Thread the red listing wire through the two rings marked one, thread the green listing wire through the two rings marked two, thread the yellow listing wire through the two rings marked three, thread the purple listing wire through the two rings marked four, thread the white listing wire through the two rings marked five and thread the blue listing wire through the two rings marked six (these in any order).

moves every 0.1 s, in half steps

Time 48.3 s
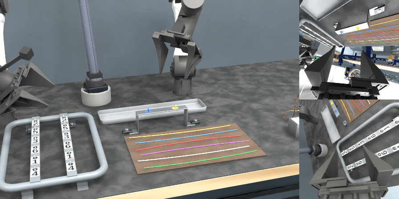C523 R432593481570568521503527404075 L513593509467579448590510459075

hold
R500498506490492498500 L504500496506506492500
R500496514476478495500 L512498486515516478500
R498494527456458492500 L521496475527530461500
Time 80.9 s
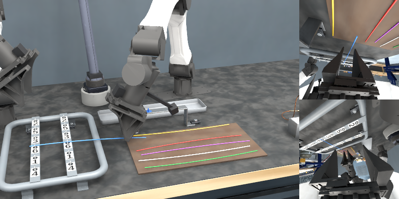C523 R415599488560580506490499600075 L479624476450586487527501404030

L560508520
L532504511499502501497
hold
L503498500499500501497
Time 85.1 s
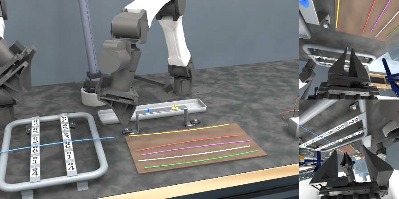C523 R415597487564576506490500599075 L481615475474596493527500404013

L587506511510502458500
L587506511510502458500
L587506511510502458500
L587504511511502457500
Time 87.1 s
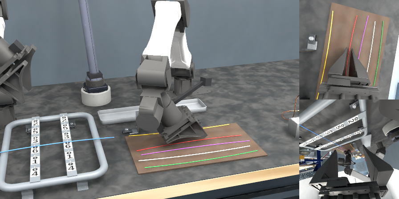C523 R415597487565576506490500600075 L533626482557582512523498403013

L502524496
hold
hold
hold
L499508499500500500497
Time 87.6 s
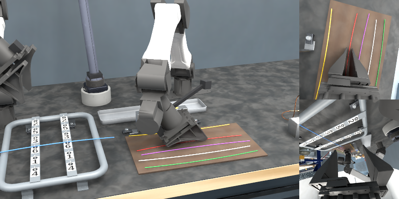C523 R415597487565576506490500600075 L533627482557581512522498403013

hold
L499508499499500501497
hold
L497508500500500503497
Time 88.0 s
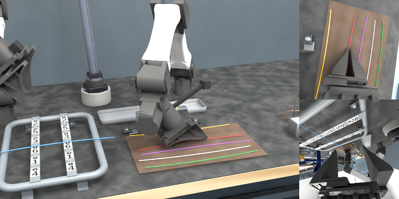C523 R415597487565576506490500600075 L534627482559580511522498402001

hold
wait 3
L497496500498498513500
L496484501495498521500
L489472497492500529500
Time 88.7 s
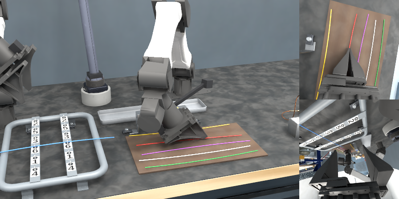C523 R415597487565576506490500600075 L533626482554583511522498403001

L478468494491502531500
L447476484489500524500
L417488473490500512500
L398496470491500505500
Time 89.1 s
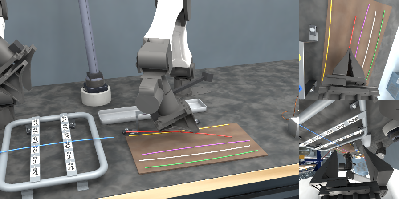C523 R415597487565576506490500600075 L525621479542591505522495403001

L392500470493500501500
L391500471493498501500
L393500474492498500500
L413504480490498495500
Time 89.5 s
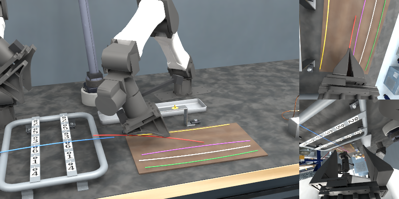C523 R415597487565576506490500600075 L505621473542591500522489403001

L437512485490498490500
L461516490491498487500
L475516494492498486526
L487510498
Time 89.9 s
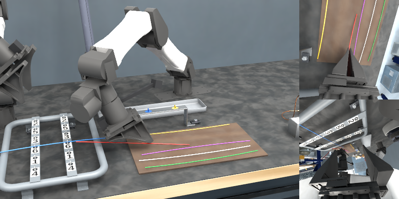C523 R415597487565576506490500600075 L496623471548588495522482404014

hold
L500502500499500499500
L501500499
L501494499498500510500
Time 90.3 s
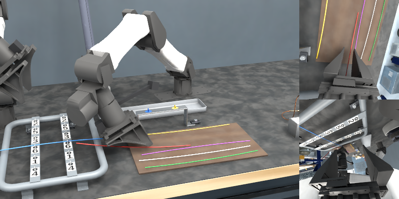C523 R415597487565576506490500600075 L495624471549587494522481404027

L501488499498500527500
L500492500495502554500
L499498499493504575500
L496504498493506589500
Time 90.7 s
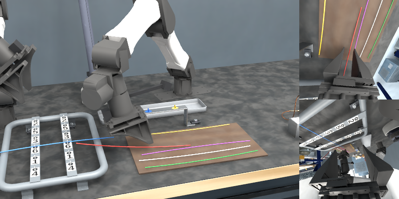C523 R415597487565576506490500600075 L495623470522597491527486405027

L496506498493508595500
L497508500493506592500
L499508501493506586500
L499506501492506570500
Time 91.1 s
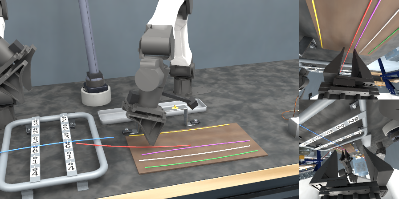C523 R415597487565576506490500600075 L495625470464593487529498404027

L499504501494504552500
L497502500496502531500
hold
hold
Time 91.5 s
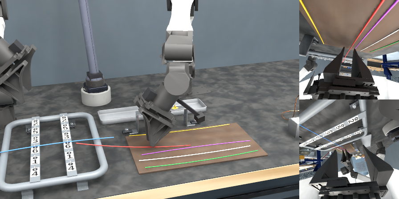C523 R415597487565576506490500600075 L495626471443581486527502404027

hold
L499506496499506499500
L497514494499510499500
L496520493499512499500
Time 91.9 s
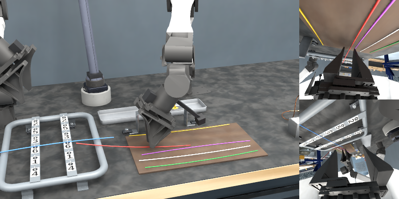C523 R415597487565576506490500600075 L495627470443581487524501403027

L497518494500512497500
L497512497
hold
hold
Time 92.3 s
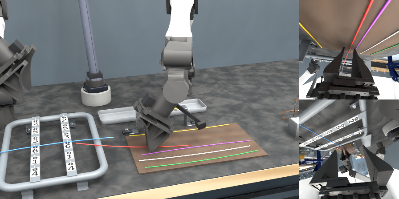C523 R415597487565576506490500600075 L494629469444582489520501402027

L500502500500502500497
hold
L499500501500502500497
hold
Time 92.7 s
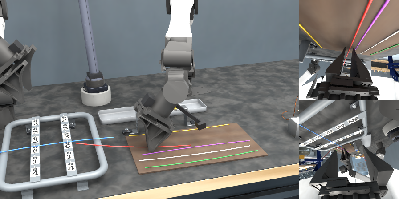C523 R415597487565576506490500600075 L494629469444582490520501402021

L501502501500500500497
hold
L499502501500500500497
hold
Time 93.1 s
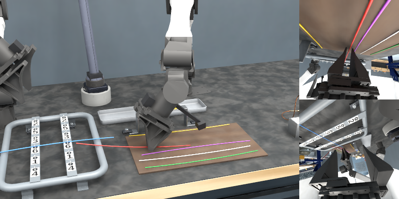C523 R415597487565576506490501600075 L494629469443582489520501402015

L500502500500500500497
hold
L500500500500502500497
hold
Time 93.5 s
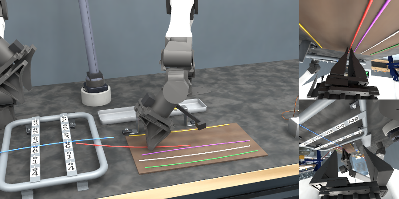C523 R415597487565576506490501600075 L494629469443582490519501402007

L499500501500500500497
hold
L501498501
L504476502502498496500
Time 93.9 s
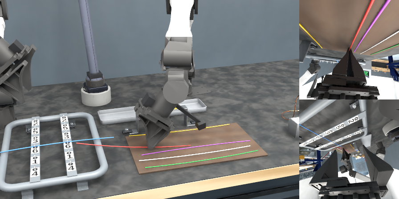C523 R415597487565576506490501600075 L494629469443582490519501402002

L507452502503496492500
L517440498502492487500
L521448494503490486500
L512476492503492489500
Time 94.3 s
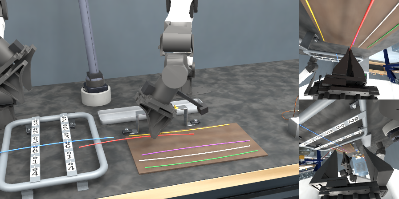C523 R415597487565576506490501600075 L497620468450586489524501403002

L499502490503494492500
L495514494
L497508497500498497500
L500502497
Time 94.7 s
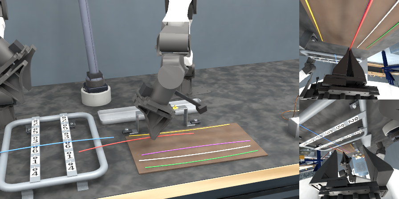C523 R415597487565576506490501600075 L496621468453587489525501403002

hold
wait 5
L487494498499498501500
L477488499497498503500
L479488498497500503500
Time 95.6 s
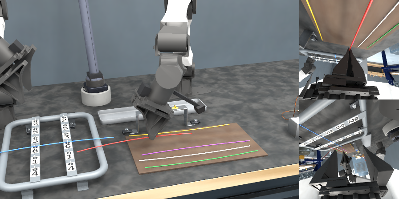C523 R415597487565576506490501600075 L495620468452587488526501403002

hold
hold
hold
hold
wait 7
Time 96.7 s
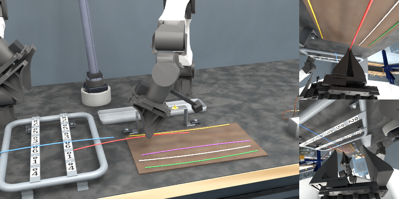C523 R415597487565576506490501600075 L494620468452587488525501403002

L490500495
L482504492
L478504491
L478504491
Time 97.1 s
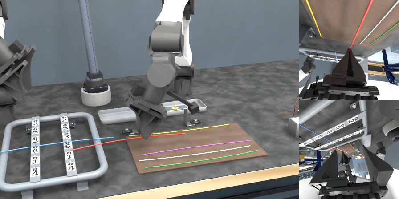C523 R415597487565576506490501600075 L491620467451587488525501403002

L475502488
L473504489
L480502491497498500500
hold
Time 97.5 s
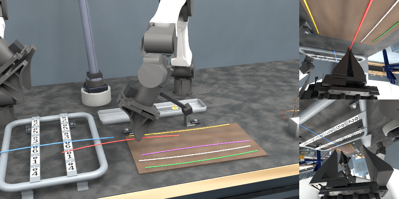C523 R415597487565576506490501600075 L487620465451586487526500403002

hold
hold
hold
L486508491498502504500
L471516483497506508500
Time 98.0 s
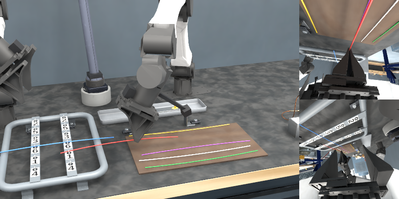C523 R415597487565576506490501600075 L485621464450586487525500403002

L457514480498504510500
L451508483498502507500
L451502486
L459502489
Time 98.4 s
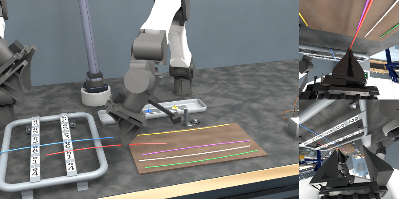C523 R415597487565576506490501600075 L477623462447584487523500403002

L473500492
L487502495499498501500
hold
hold
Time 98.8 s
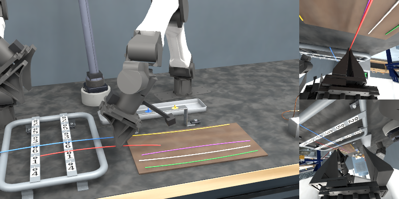C523 R415597487565576506490501600075 L475623461446583487524500403002

L500498497
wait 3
L492498497500500500500
L485500495
L482502495
L480504497501498499500
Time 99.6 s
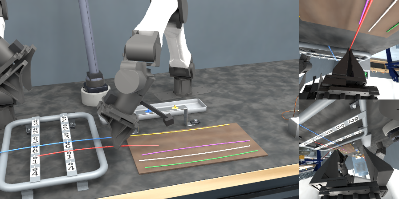C523 R415597487565576506490501600075 L472623460446583487523500403002

L478502494
L476502495
L483500497
hold
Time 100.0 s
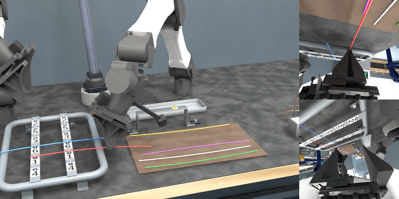C523 R415597487565576506490501600075 L468623459446583487524500403002

L499502501
hold
L501504501501498499529
hold
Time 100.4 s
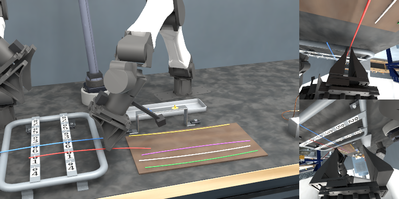C523 R415597487565576506490501600075 L468623459446583487524500403021

hold
hold
L508504503
L539504510503498497500
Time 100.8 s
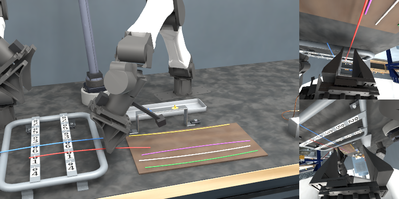C523 R415597487565576506490501600075 L469623460447584487525501403031

L573504519502498496500
L595506523502496496500
L597510524
L572508518501498499500
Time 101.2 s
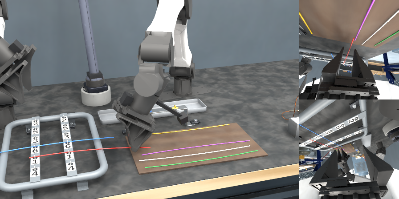C523 R415597487565576506490501600075 L486625464449585487527501404031

L546504511500500500497
L520502506
L507500504499500501497
hold
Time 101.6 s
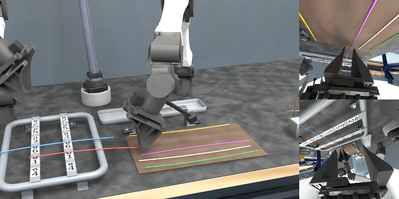C523 R415597487565576506490501600075 L490626465450585487527501404025

L499498499499500501497
hold
L497496497499502501497
hold
